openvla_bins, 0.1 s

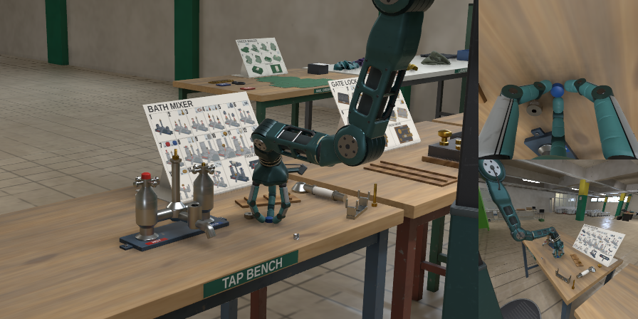R 79 149 1890, -1 97 24, -17 23 -96, 24, tips 0 -20 152, 17 10 152, -17 10 152. Base. Camera 1465, 1 -97 -24

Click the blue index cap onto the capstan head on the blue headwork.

128 128 128 128 128 128 29 128 129 128 126 127 128 129 127 128 128 128 128
